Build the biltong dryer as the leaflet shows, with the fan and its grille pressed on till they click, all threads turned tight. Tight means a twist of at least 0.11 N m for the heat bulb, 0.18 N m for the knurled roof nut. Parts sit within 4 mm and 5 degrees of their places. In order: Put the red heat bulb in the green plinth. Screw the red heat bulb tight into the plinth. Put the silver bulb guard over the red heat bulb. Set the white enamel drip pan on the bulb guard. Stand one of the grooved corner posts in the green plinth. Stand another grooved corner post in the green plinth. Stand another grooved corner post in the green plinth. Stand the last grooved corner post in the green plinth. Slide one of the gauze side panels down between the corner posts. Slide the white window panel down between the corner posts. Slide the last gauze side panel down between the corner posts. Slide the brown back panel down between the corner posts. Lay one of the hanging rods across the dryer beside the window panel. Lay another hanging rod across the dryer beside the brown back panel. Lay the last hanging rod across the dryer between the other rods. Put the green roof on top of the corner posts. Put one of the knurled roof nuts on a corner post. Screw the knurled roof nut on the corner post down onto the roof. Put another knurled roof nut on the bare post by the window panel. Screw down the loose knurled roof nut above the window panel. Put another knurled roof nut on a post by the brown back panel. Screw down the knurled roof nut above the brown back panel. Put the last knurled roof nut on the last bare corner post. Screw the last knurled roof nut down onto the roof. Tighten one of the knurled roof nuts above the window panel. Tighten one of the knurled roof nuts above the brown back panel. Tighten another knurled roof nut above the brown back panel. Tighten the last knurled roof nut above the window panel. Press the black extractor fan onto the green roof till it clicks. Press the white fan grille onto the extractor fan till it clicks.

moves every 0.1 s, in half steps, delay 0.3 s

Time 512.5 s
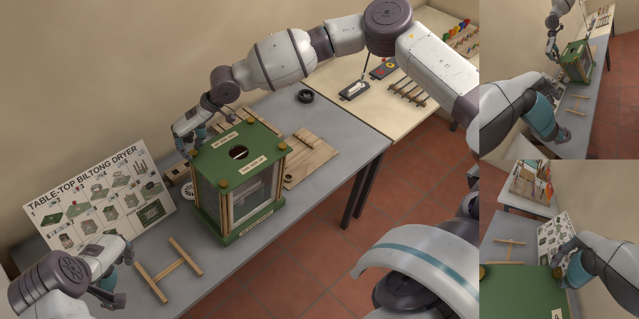C549 R462734465500600500402500481000t504544652i540569654m509556587e592640482 L437700343500600500492500400077t521491654i530394655m506393654e488635221

Rt510504499i495495497
Rt511504498i493495497
Rt513504498i493495497
Rt513506498i493494497
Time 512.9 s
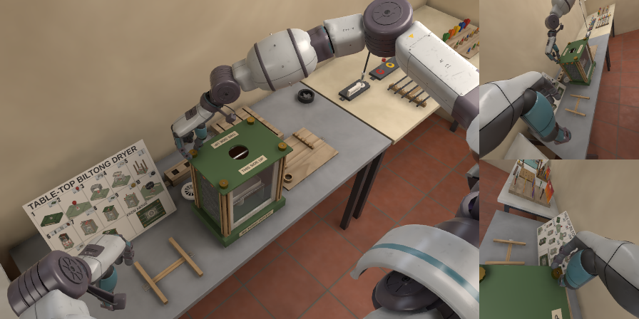C549 R462734465500600500402500481000t507543653i537570655m509556587e592640482 L437700343500600500492500400077t521491654i530394655m506393654e488635221

Rt512507498i494492497
Rt510509498
Rt505499500i497501500
Rt502497500i499504500
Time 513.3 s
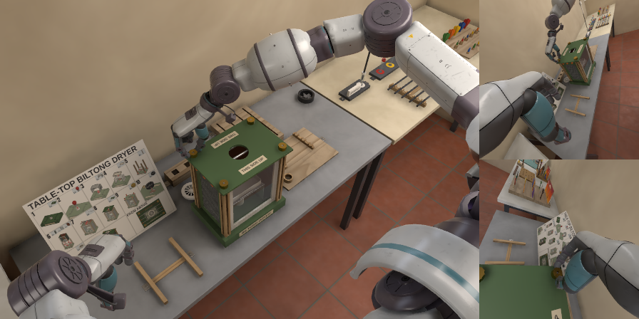C549 R462734465500600500402500481007t514538653i529575655m509556587e592640482 L437700343500600500492500400077t521491654i530394655m506393654e488635221

Rt501495500i500505500
Rt497497500i503503500
Rt490500500i509499500
Rt485506500i514494500
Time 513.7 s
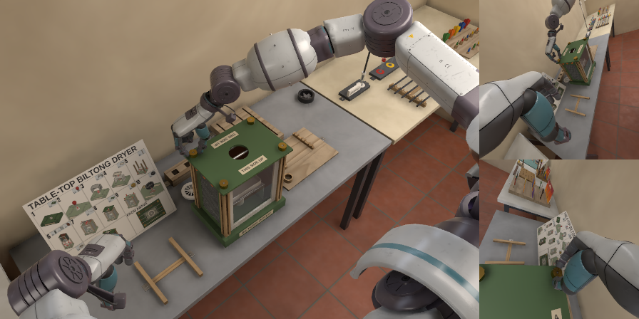C549 R462734465500600500402500481012t520535653i524578655m509556587e593640482 L437700343500600500492500400077t521491654i530394655m506393654e488635221

Rt485510500i514491500
Rt492510499i508491499
Rt501510499i500491499
Rt507510499i494490498
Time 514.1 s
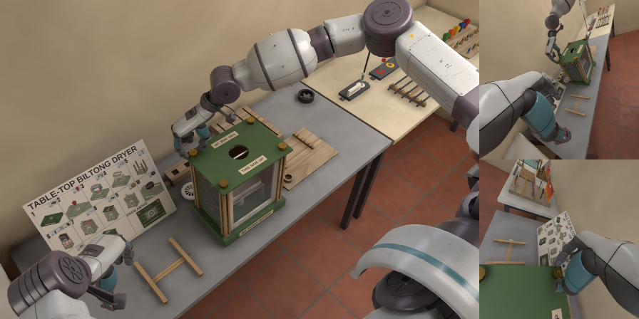C549 R462734464500600500402500481014t511533653i533579655m509556587e592640482 L437700343500600500492500400077t521491654i530394655m506393654e488635221

Rt509509499i494490497
Rt508505500i495493498
Rt509504500i495494498
Rt510504499i494495497
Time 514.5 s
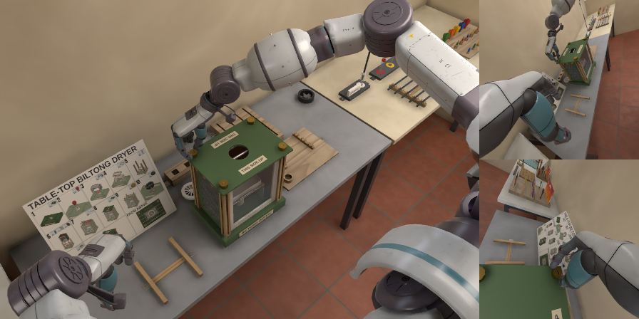C549 R462734465500600500402500481000t505544652i539569655m509556587e592640482 L437700343500600500492500400077t521491654i530394655m506393654e488635221

Rt511504499i494495497
Rt512505498i493495496
Rt513505498i494494497
Rt513507498i494493497
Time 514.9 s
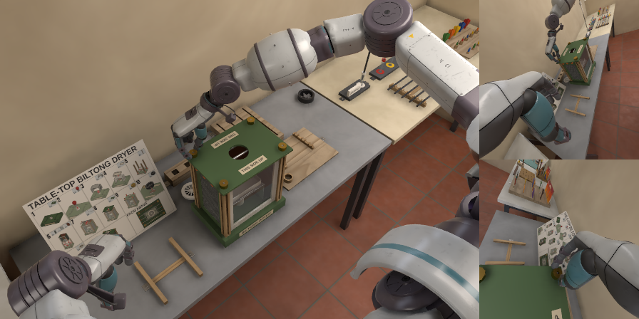C549 R462734464500600500402500481001t507542653i536571655m509556587e592640482 L437700343500600500492500400077t521491654i530394655m506393654e488635221

Rt511508498i495492498
Rt509509497
Rt503498500i498502500
Rt501495500i500505500
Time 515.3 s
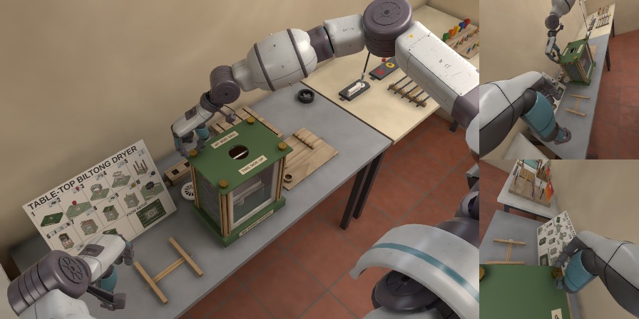C549 R462734465500600500402500481008t516537653i528576655m509556587e592640482 L437700343500600500492500400077t521491654i530394655m506393654e488635221

Rt499496500i502504500
Rt493498500i507501500
Rt486504500i512496500
Rt484508500i515492500
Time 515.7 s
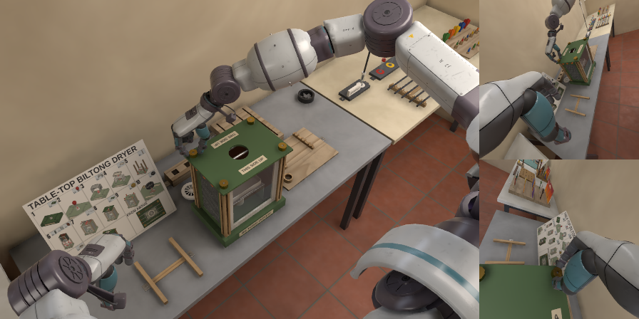C549 R462734465500600500402500481013t521534653i524579655m509556587e593640482 L437700343500600500492500400077t521491654i530394655m506393654e488635221

Rt489510499i511491499
Rt497509499i503492499
Rt504510499i496491498
Rt508510500i493490498
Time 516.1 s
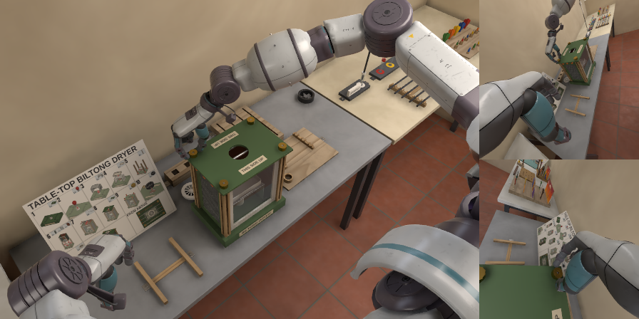C549 R462734464500600500402500481011t508535653i536577655m509556587e592640482 L437700343500600500492500400077t521491654i530394655m506393654e488635221

Rt509505500i495493498
Ri496494498
Rt510504499i496494497
Rt510504499i494494497
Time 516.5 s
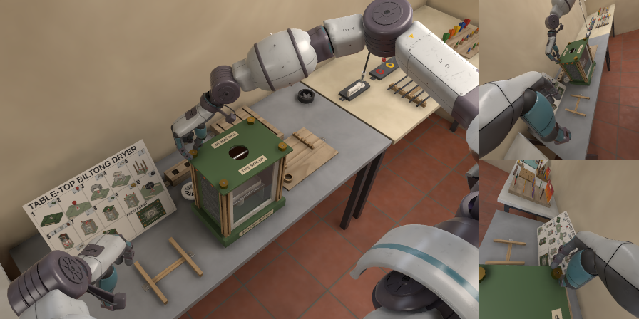C549 R462734464500600500402500481000t505545652i539569655m509556587e592640482 L437700343500600500492500400077t521491654i530394655m506393654e488635221

Rt511504499i493495497
Rt512505498i493494497
Rt512506498i493493497
Rt511508497i494492497
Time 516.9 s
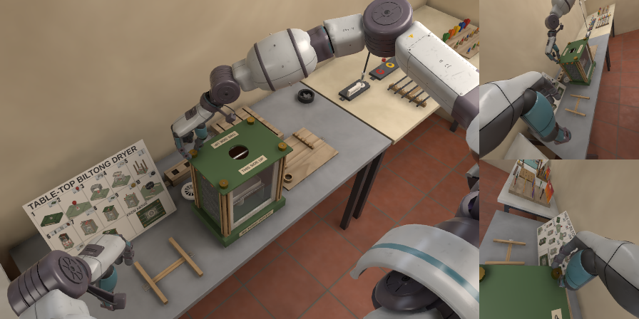C549 R462734465500600500402500481002t508542653i536572655m509556587e592640482 L437700343500600500492500400077t521491654i530394655m506393654e488635221

Rt510509497
Rt504499500i497502500
Rt502496500i499504500
Rt501496500i500505500
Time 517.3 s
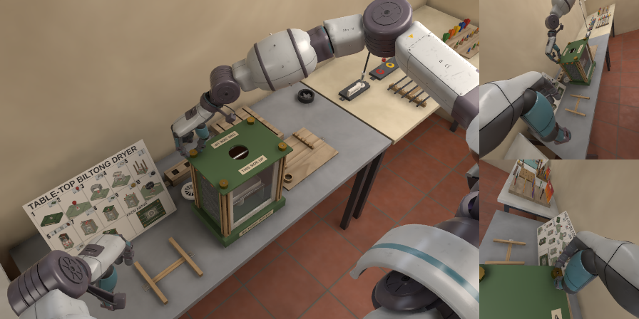C549 R462734465500600500402500481009t517536653i526576655m509556587e593640482 L437700343500600500492500400077t521491654i530394655m506393654e488635221

Rt496498500i504503500
Rt489502500i511499500
Rt484507500i515494500
Rt486509500i514491500
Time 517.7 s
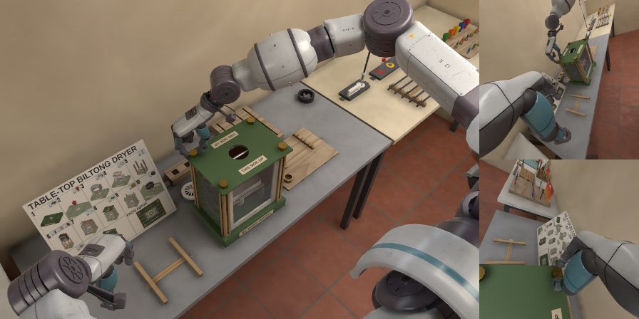C549 R462734465500600500402500481014t520533653i524579655m509556587e593640482 L437700343500600500492500400077t521491654i530394655m506393654e488635221

Rt493509499i506491499
R500500500t502510499i498490498
Rt508510499i494490497
Rt510506500i494492498
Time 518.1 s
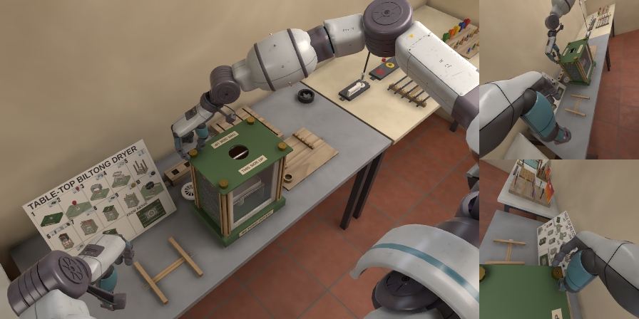C549 R462734465500600500402500481008t505537653i539576655m509556587e592640482 L437700343500600500492500400077t521491654i530394655m506393654e488635221

Ri495494498
Rt509504500i495494498
Rt510504499i495494497
Rt511504498i494495497
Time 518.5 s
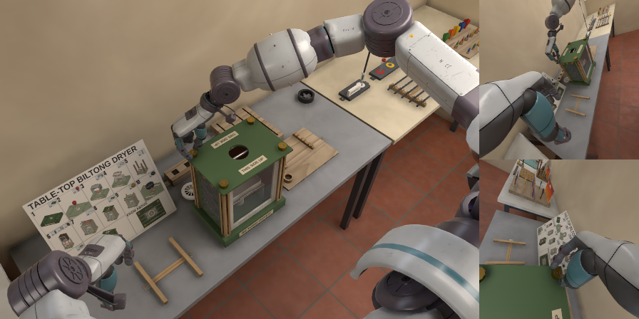C549 R462734464500600500402500481000t506545652i538569654m509556587e592640482 L437700343500600500492500400077t521491654i530394655m506393654e488635221

Rt511505498i493495497
Rt512506498i493494497
Rt512507498i494493497
Ri496492497
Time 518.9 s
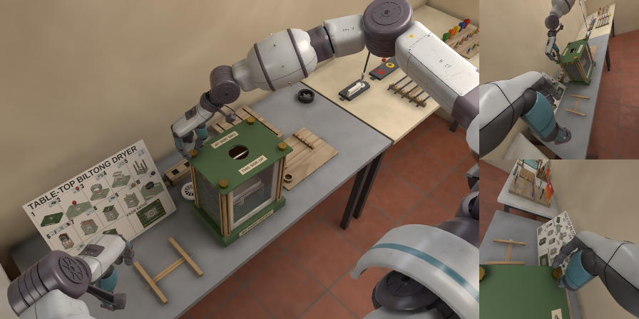C549 R462734465500600500402500481003t510541653i534572655m509556587e592640482 L437700343500600500492500400077t521491654i530394655m506393654e488635221

Rt505499500i496501500
Rt503497500i498503500
Rt501495500i499505500
Rt499497500i503504500
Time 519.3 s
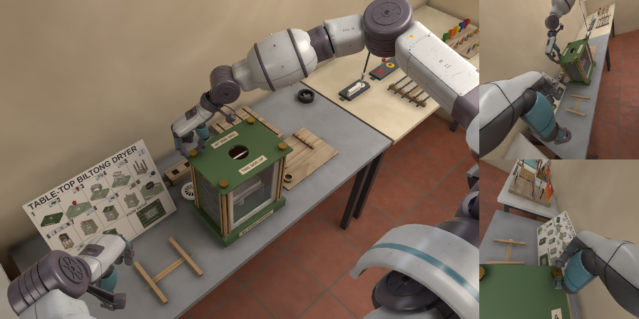C549 R462734465500600500402500481009t518536653i526576655m509556587e593640482 L437700343500600500492500400077t521491654i530394655m506393654e488635221

Rt492500500i508501500
Rt486505500i514495500
Rt484509500i514491500
Rt490510499i509491499
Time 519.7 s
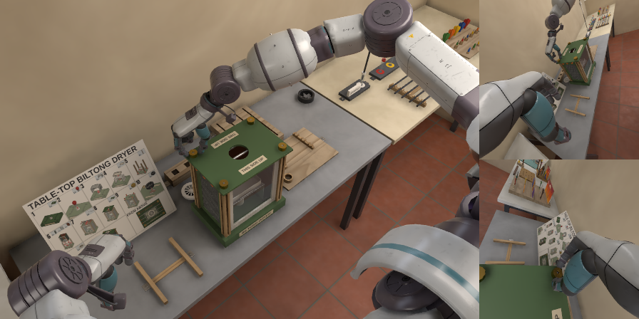C549 R462734465500600500402500481016t520532653i524581655m509556587e593640482 L437700343500600500492500400077t521491654i530394655m506393654e489635221

Rt499510499i502491499
Rt506510499i496490498
Rt509510499i494490497
Rt509505500i495493498
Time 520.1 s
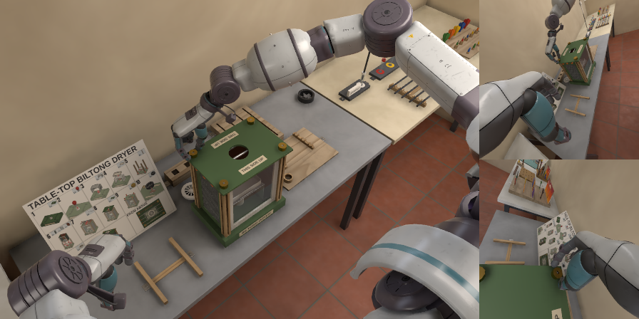C549 R462734465500600500402500481005t503539653i541573655m509556587e592640482 L437700343500600500492500400077t521491654i530394655m506393654e488635221

Rt509504500i495494498
Rt509503500i494495498
Rt510504499i493495497
Rt511504498i493495497
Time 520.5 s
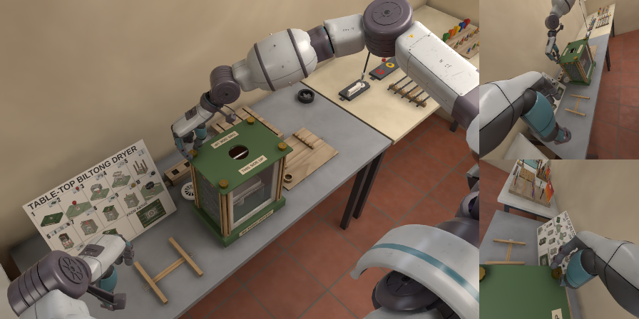C549 R462734465500600500402500481000t506545652i538569654m509556587e592640482 L437700343500600500492500400077t521491654i530394655m506393654e488635221

Rt512505498i493494497
Rt513507498i494493497
Ri495492497
Rt510510497i497492497
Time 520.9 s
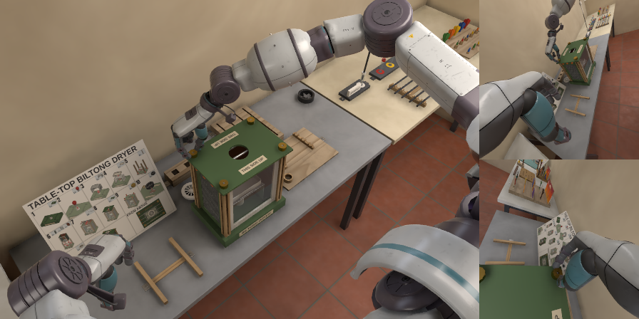C549 R462734464500600500402500481004t510540653i533573655m509556587e592640482 L437700343500600500492500400077t521491654i530394655m506393654e488635221

Rt504498499i498502499
R501500498t502495499i500505500
Rt500495500
Rt494498500i505502500
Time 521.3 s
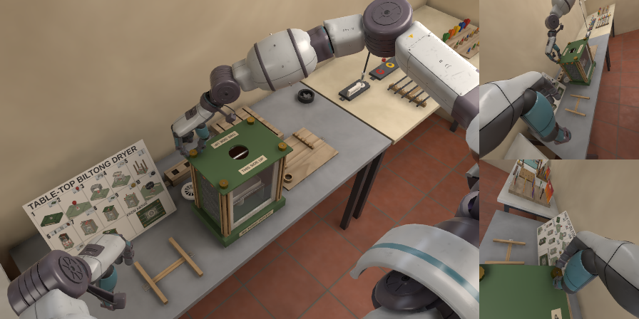C549 R462734465500600500402500481009t519536653i524576655m509556587e593640482 L437700343500600500492500400077t521491654i530394655m506393654e488635221

Rt488503500i512497500
Rt484508500i515493500
Rt487510500i513491500
Rt495510500i505491499
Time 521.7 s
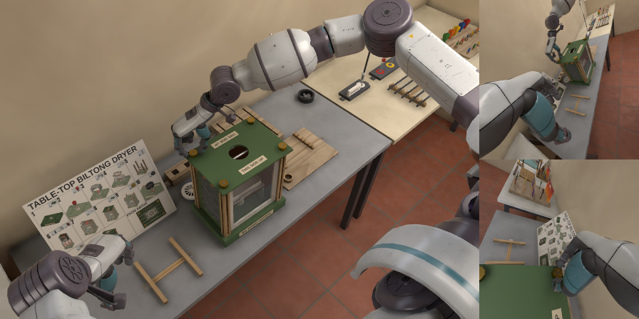C549 R462734464500600500402500481016t519531653i525581655m509556587e592640482 L437700343500600500492500400077t521491654i530394655m506393654e489635221

Rt503510499i497491498
Rt508510499i493490497
Rt509505500i494493498
Rt509504500
